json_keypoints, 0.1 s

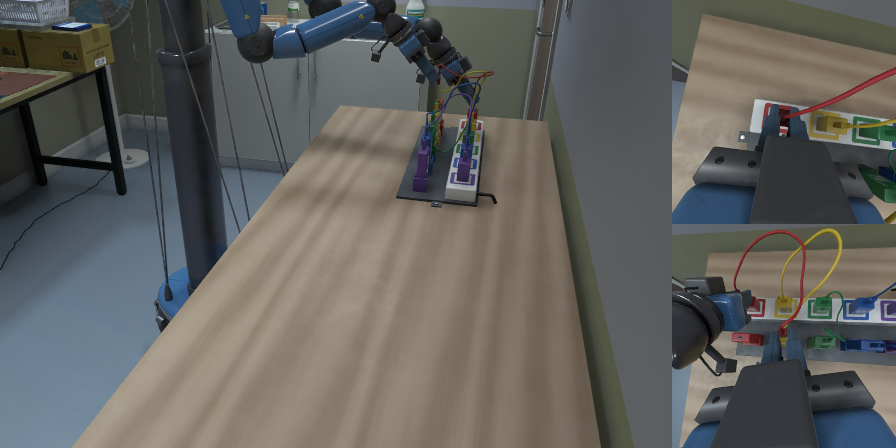R 590 -16 1053, 62 13 -77, 21 -98 1, 12. L 696 96 966, 62 -1 -79, -1 -100 0, 16. Base. Camera 732 -1623 1478, -21 85 -48, 97 24 0
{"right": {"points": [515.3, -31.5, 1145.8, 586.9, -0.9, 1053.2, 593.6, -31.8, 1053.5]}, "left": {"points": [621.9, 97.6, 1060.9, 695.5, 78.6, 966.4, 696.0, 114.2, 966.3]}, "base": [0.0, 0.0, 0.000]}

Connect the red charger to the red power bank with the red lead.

{"right": {"points": [515.5, -31.5, 1145.7, 588.4, -6.6, 1053.1, 592.6, -26.2, 1053.3]}, "left": {"points": [622.2, 97.6, 1055.7, 695.9, 86.4, 961.0, 696.1, 106.4, 961.0]}}
